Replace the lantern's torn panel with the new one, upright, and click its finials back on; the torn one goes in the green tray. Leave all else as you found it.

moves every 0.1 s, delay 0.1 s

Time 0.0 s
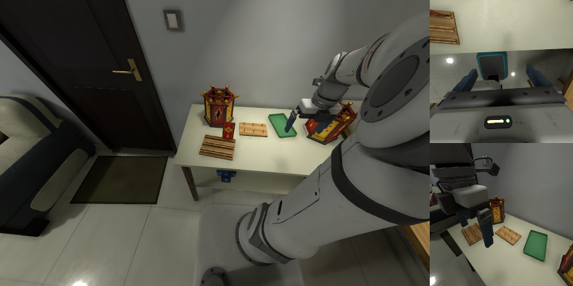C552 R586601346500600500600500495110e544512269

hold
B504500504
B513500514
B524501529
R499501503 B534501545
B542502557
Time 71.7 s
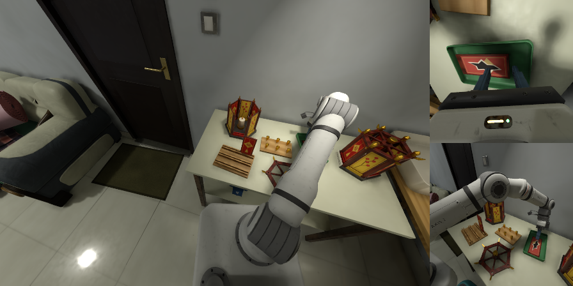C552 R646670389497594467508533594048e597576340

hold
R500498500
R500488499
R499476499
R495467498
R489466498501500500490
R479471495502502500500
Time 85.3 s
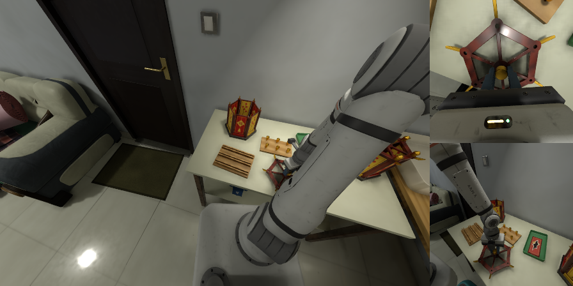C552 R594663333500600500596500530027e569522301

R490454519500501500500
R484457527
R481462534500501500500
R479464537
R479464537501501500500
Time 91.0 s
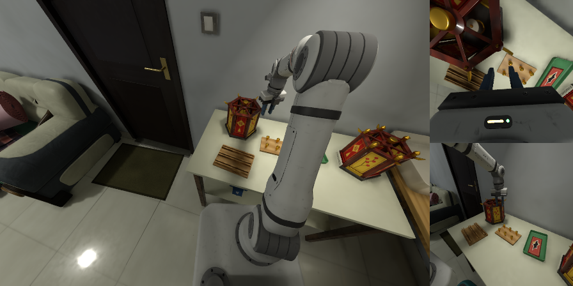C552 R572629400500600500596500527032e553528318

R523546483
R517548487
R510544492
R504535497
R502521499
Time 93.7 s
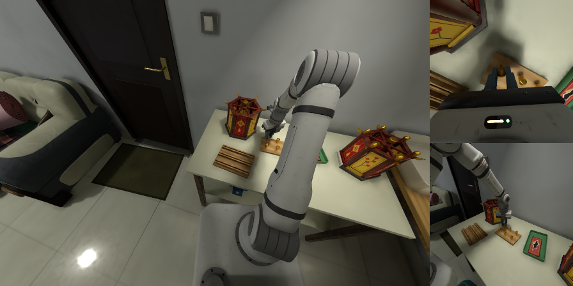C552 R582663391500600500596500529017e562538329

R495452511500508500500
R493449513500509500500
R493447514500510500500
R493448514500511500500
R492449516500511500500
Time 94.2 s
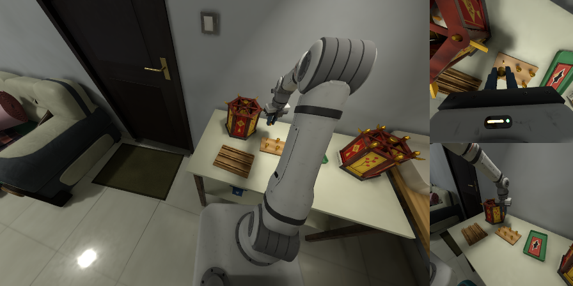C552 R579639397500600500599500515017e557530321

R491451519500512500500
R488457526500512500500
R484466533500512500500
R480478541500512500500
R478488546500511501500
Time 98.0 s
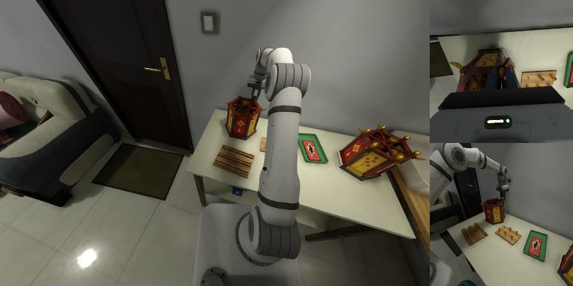C552 R561628435500600500596500473017e550550343

hold
hold
hold
hold
hold
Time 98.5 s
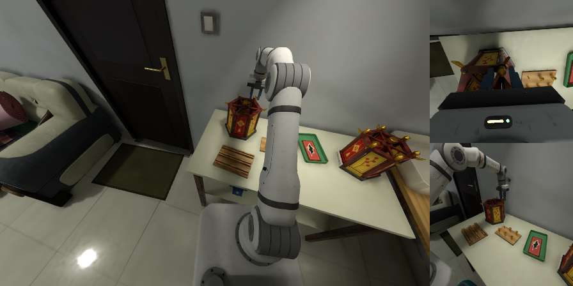C552 R560627435500600500596500473032e550550343

R500494499
R500484499
R501476498
R503476496
R509483489
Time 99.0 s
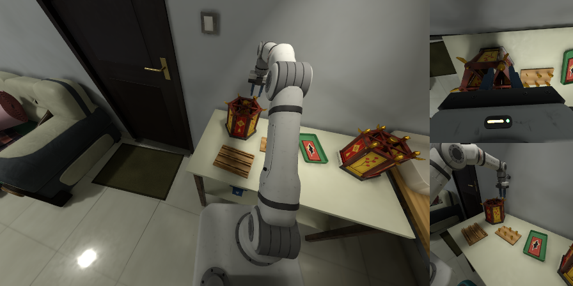C552 R561620434500600500596500473032e550549342

R515491480
R523497470500501500500
R529500462
R532504458500501500500
R532509457
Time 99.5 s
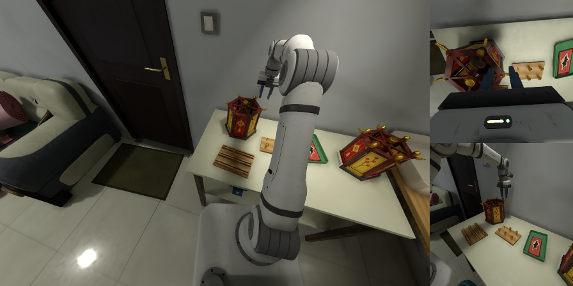C552 R571617420500600501596500472032e553539332

R531516458499501500500
R530522460499502500500
R529528463
R527532465500501500500
R524536468500501500500
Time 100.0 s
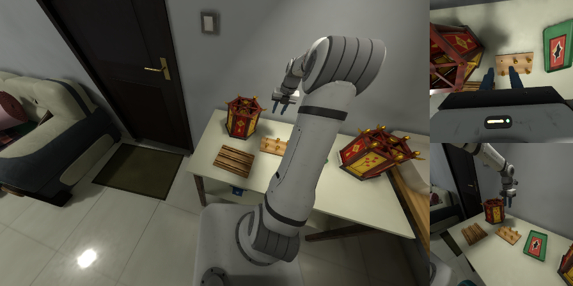C552 R587628400500600500595500470032e559530320

R522540471
R517545477
R512549484
R507544491
R503534496500501499500
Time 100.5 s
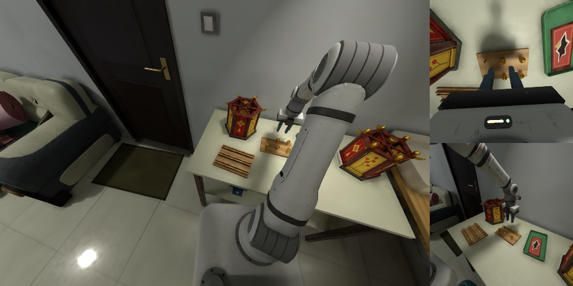C552 R596650387500600500595501469032e566532320

R501521499
R499509500
R500502500
hold
hold
R500510501
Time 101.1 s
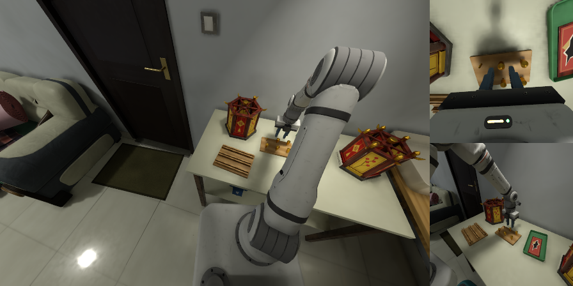C552 R596658387500600500595500468032e568536324

R500520501
R500523500
R500518500
R500510500
R500504500
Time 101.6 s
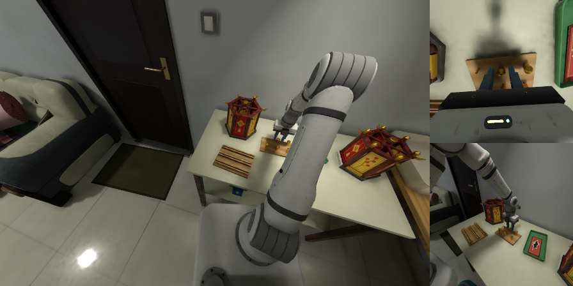C552 R596666387500600500595500468032e570540328

hold
R500499499500500500468
hold
R500500500
hold
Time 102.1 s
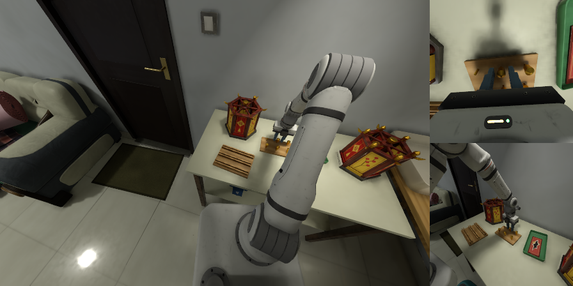C552 R596667387500600500595500468026e570540329

hold
hold
R500498500
R500490500
R499479500
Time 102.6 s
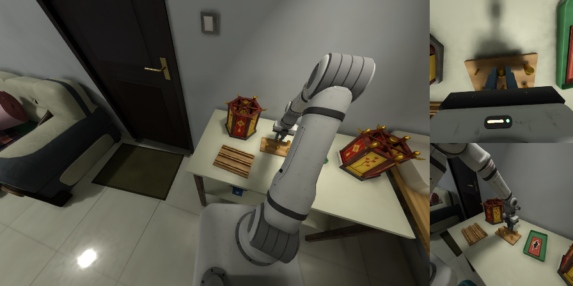C552 R596667387500600500595500468017e570540328

R494465501
R487455503
R475453506
R465457509
R459461511
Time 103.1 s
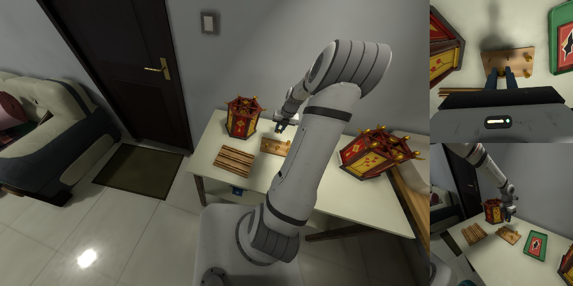C552 R589647389501600501595500468017e564532321

R457462511
R457462511500499501500
R456463511
R456463511
R456463512
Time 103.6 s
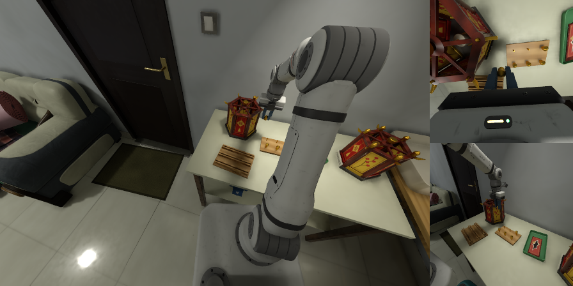C552 R567627395500600500595500469017e552525314

R455466512
R452471512
R449480513
R448490514
R455498512
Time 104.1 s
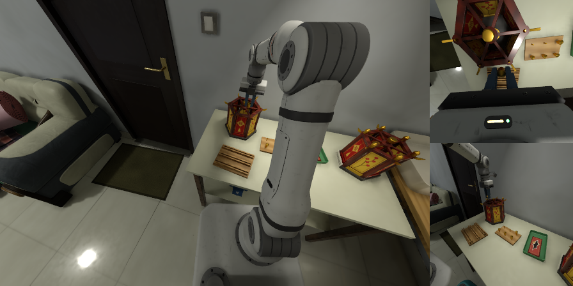C552 R542613401501600500595500469017e542524312

R465503509
R480510505
R491514503
R498511501
hold
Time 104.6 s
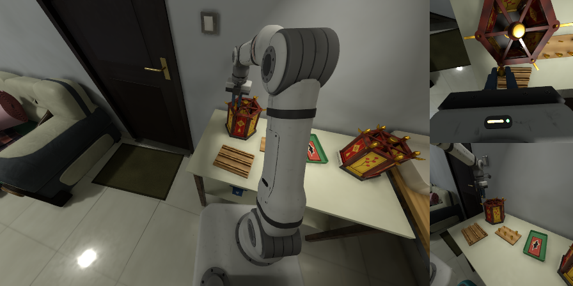C552 R529617405500600500595500469017e537526317

hold
hold
R500509500
R500518500
R500520500
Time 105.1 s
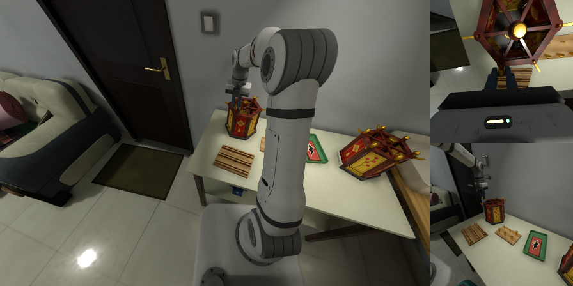C552 R529620405500600500595500469017e537527318

R500516500
R500512500
R500511500
R500507500
hold
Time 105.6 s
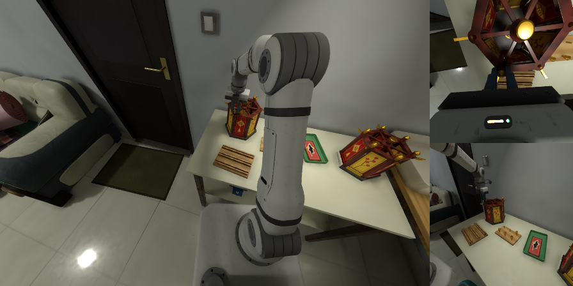C552 R529627405500600500595500469017e536529320

hold
R500504500
R500507500
R500511500
R500514500
hold
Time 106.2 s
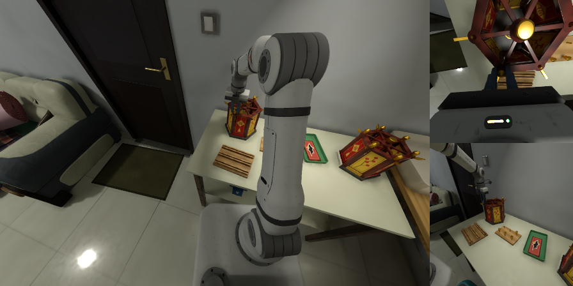C551 R529627405500600501595500469017e536529321

hold
R501507500
R501502500
R501499500
R501497500
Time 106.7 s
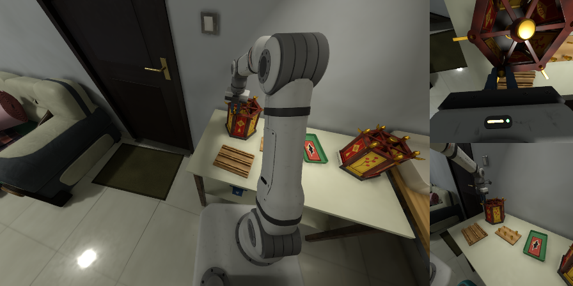C552 R529628405500600501595500469017e536529321

R501496500
hold
hold
R500496500500499500515
hold
R500496500500500500500
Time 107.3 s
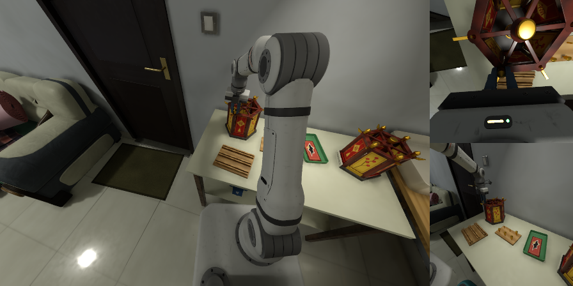C552 R529627405500600500595500470017e536529320

hold
hold
hold
R500495499
R500485499
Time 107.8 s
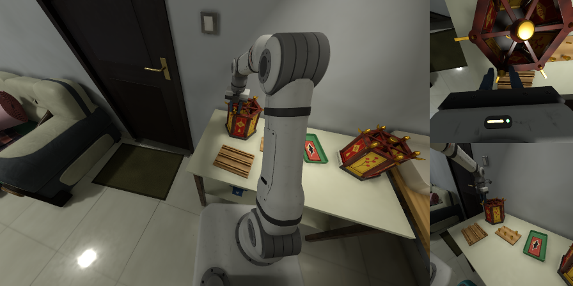C552 R529626405500600500595500470032e536528320

R502477499
R504477498
R511483494
R520491488
R531496482
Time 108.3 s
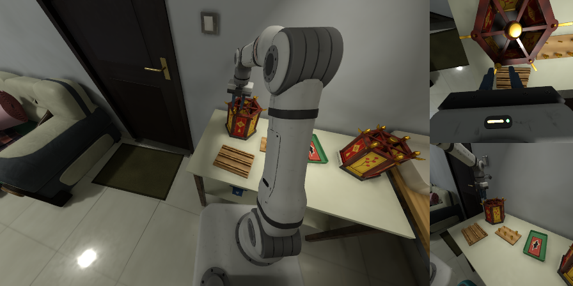C552 R532617403500600500595500470032e538526316

R540499477
R545502474
R547505473
R545511475
R543520476
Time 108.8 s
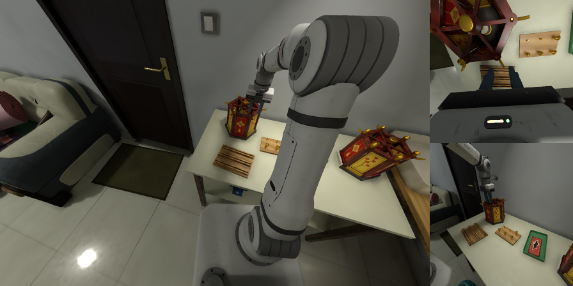C552 R554618391499600500595501470032e545521307

R538530479
R532538482
R526543485
R523547488
R520548489
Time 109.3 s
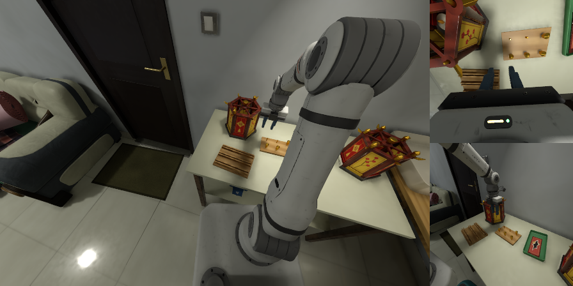C552 R571636381499600500595501470032e552522307

R518547490
R513541492
R508532496
R502520499
R500509500
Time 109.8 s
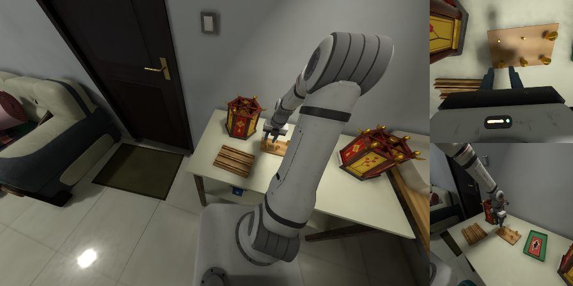C552 R578657377499600500595500470032e558528317

hold
hold
R500509499
R500519499
R500523499
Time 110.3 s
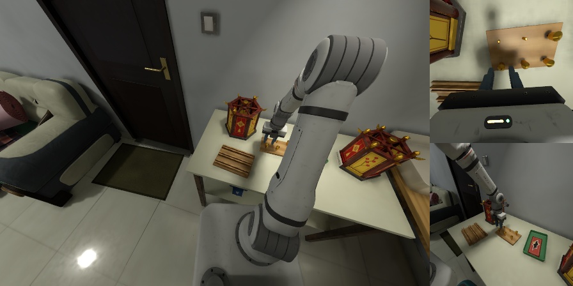C552 R578660377500600500595500470032e559530319

R500518500
R500510500
hold
hold
R500500499500500500468
hold
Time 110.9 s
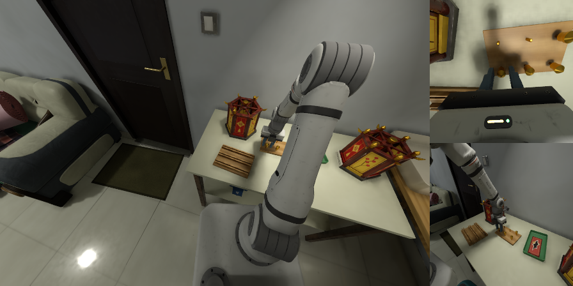C552 R578667377500600500595500470032e561533324

hold
hold
hold
hold
R500498500
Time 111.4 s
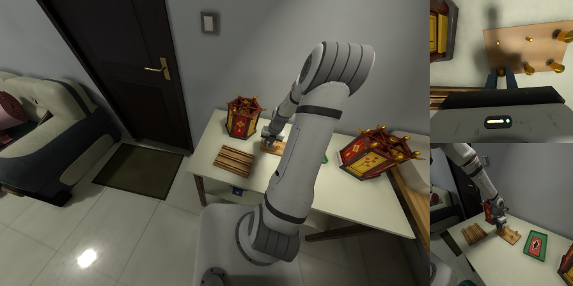C552 R578667377500600500595500470017e561533324

R500490500
R500479500
R498464501
R496453503
R491447507
